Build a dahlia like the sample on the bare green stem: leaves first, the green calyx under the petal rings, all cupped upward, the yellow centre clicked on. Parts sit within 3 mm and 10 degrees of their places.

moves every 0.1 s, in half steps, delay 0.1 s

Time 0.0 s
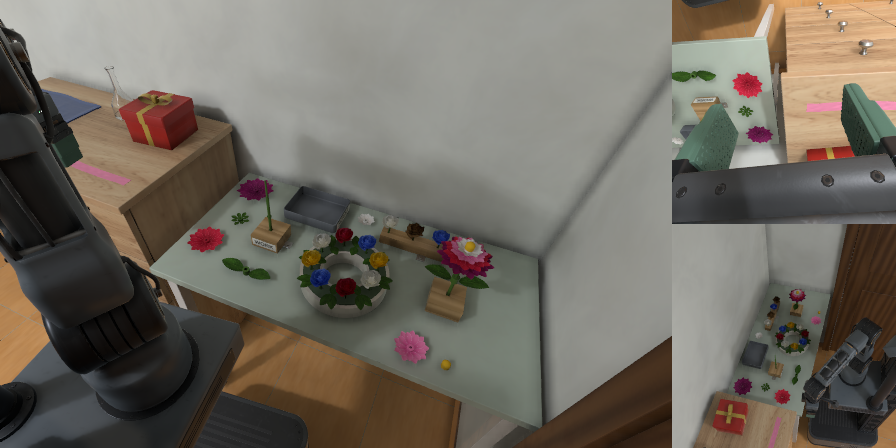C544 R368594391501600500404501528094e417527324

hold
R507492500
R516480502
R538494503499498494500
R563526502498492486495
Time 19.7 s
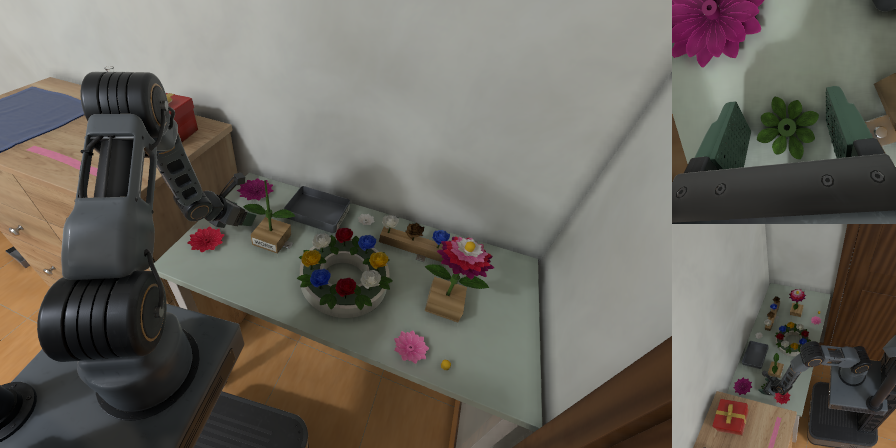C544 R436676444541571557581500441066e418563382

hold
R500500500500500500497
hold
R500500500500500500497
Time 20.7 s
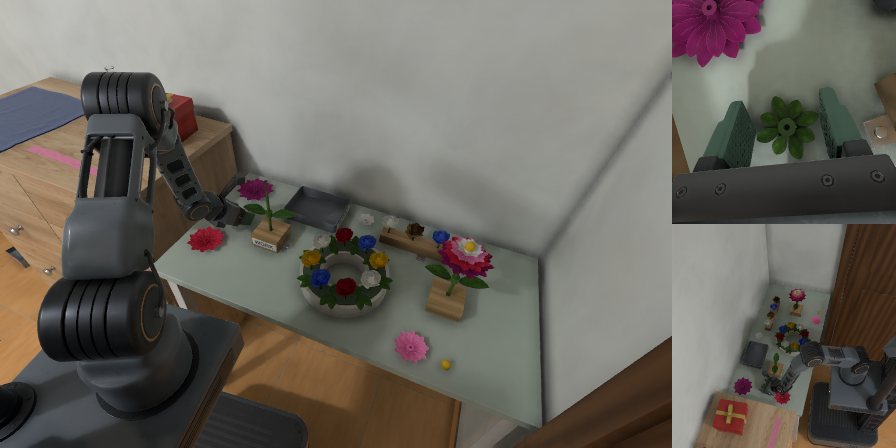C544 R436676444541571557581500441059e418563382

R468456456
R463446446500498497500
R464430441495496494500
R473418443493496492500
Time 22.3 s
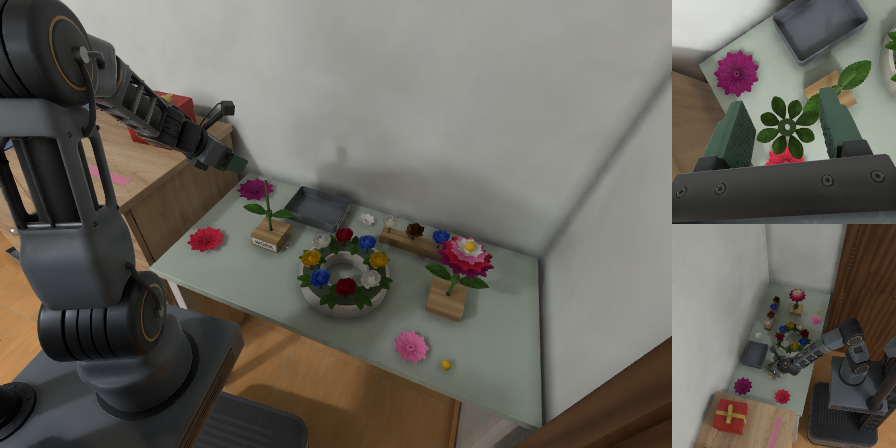C544 R442620431551571549570500428059e421530341

hold
hold
R518498496
R540496490
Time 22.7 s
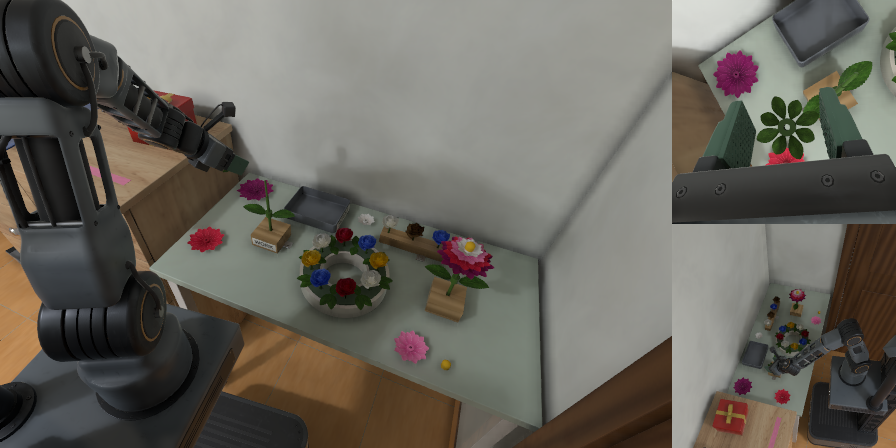C544 R442620431551571549570500428059e421531341

R553496485
R556496484
R558494485
R556498484
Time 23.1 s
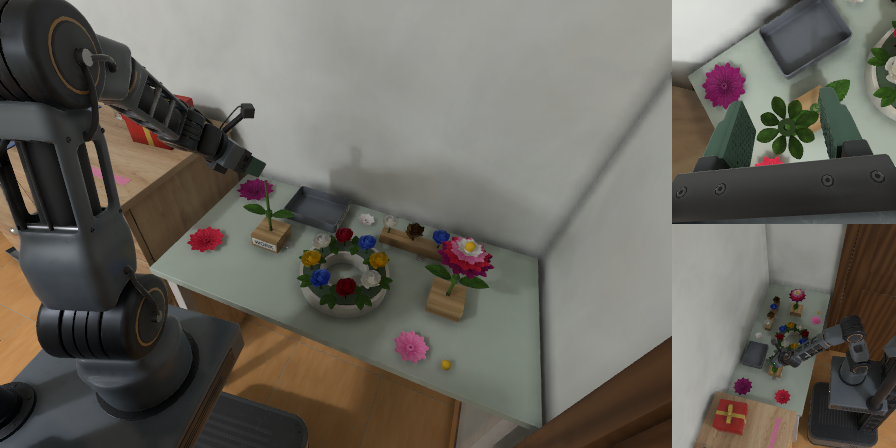C544 R454619428551571549570500428059e424530338

R541510488
R523518492
R510514497
hold
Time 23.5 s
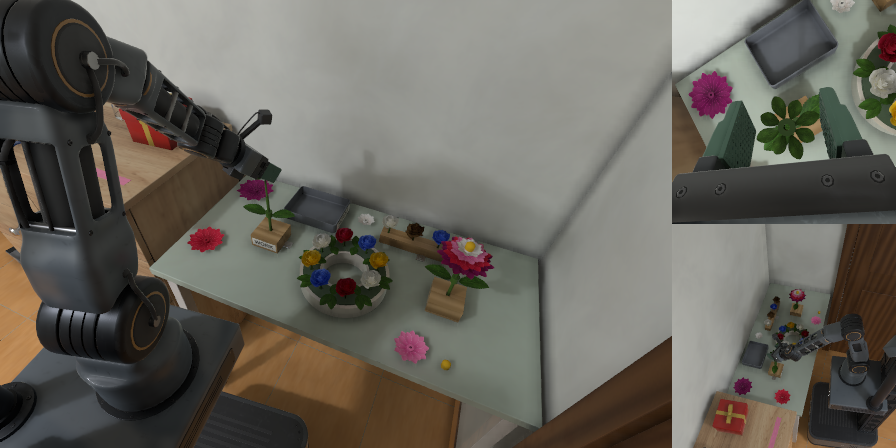C544 R461621425551571549570500428059e426530338

hold
hold
R501502498
R503506500
R503508500
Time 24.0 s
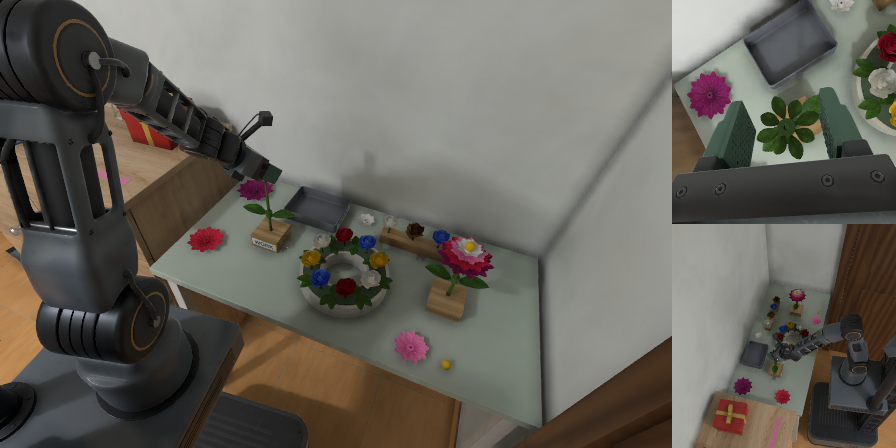C544 R462622425551571549570500428059e427530338

R501508498
R501510498
R500510500
R499508502
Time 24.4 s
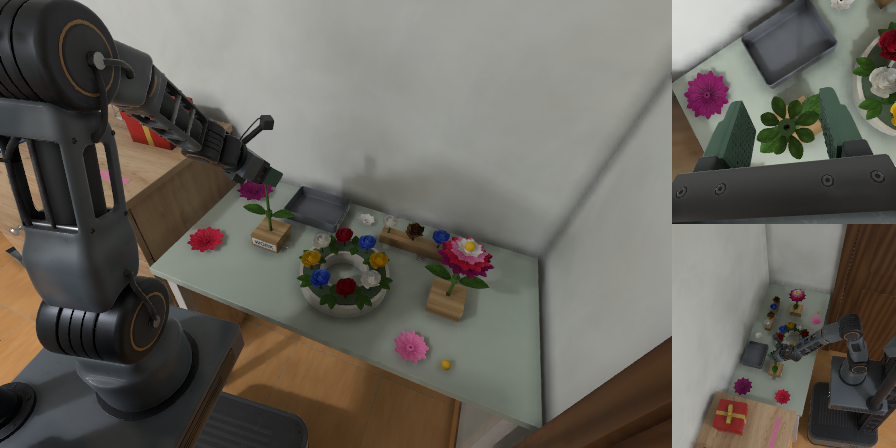C544 R462624425551571549570500428059e427530340

hold
hold
hold
R500514500500500500490
R500528500500500500490
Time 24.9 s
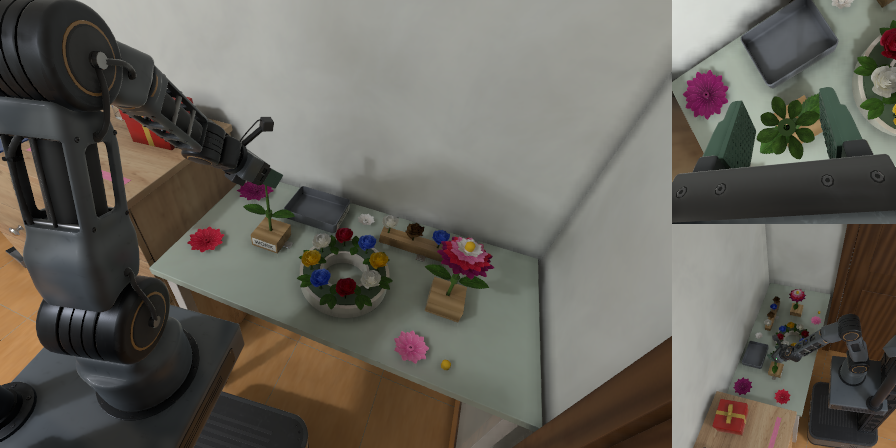C544 R462625425551571549570500428059e427530340

R502536501500500500490
R501536498
R501532498
R500526500500500500510
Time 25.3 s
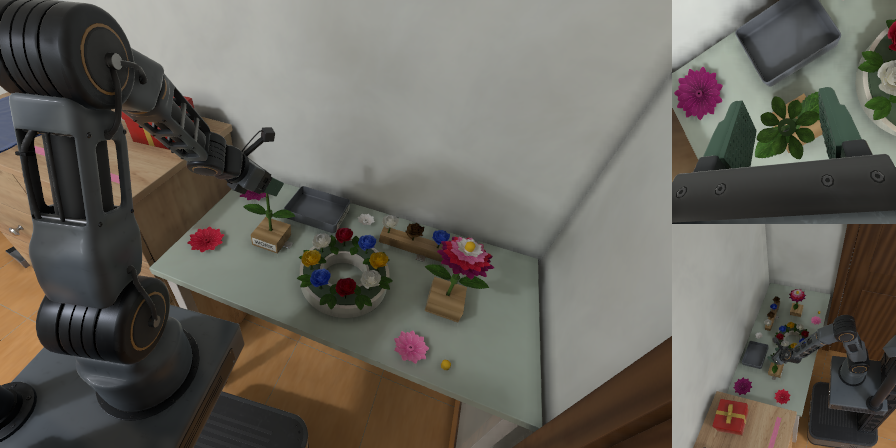C544 R462631425551571549570500428058e428532346

R500516500500500500509
hold
hold
hold
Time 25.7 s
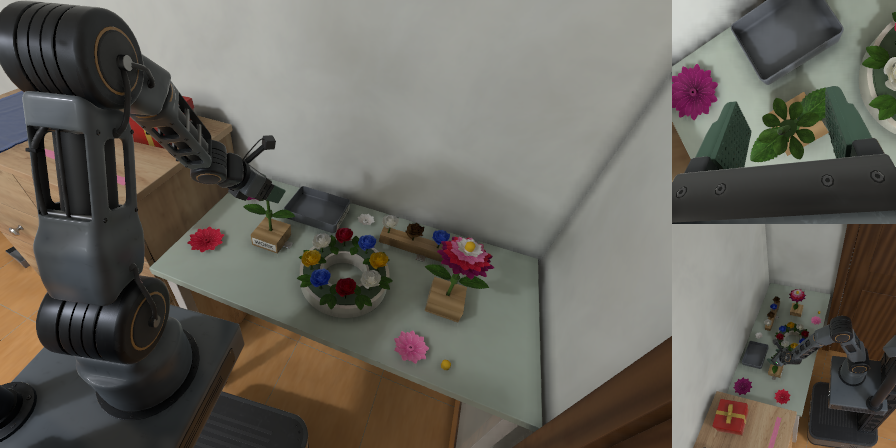C544 R462636425551571549570500428068e428534349

hold
hold
hold
R500480500
R499456504
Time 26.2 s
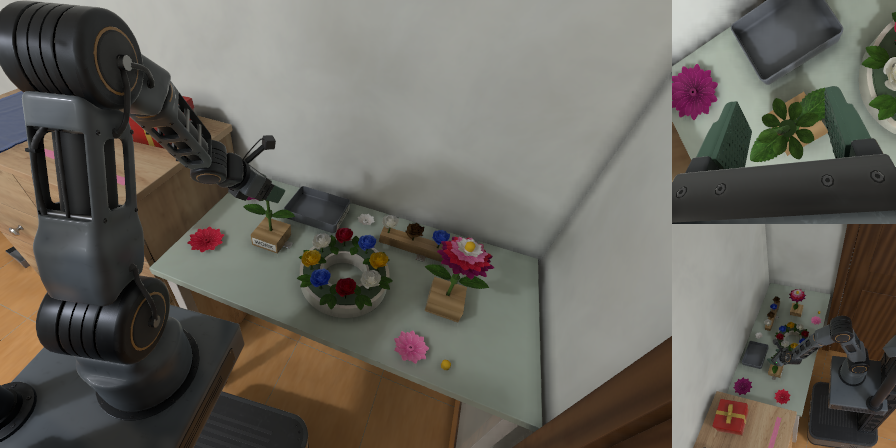C544 R462636425551571549570500428067e428534349

R495436521507498500500
R490432545513496499494
R480456572511494498500
R470488592507490498487
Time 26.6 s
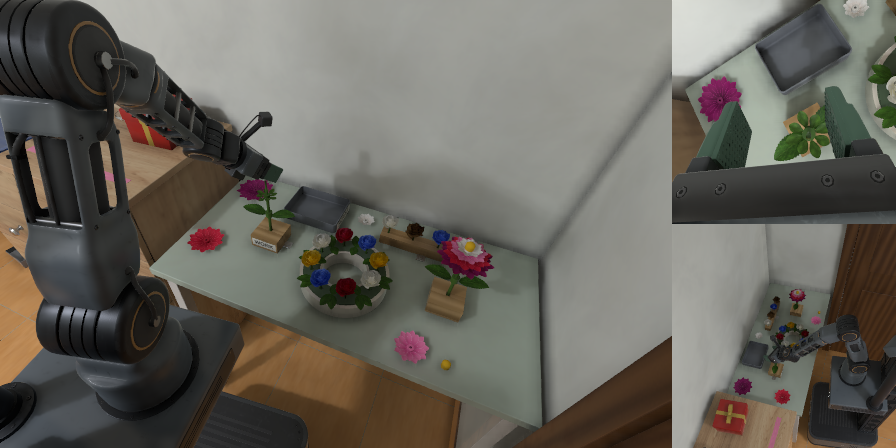C544 R461624430550568553571503429067e427531342

R464518600501488498500
R463534594500490500492
R464548590499490502500
R464558586497490500500
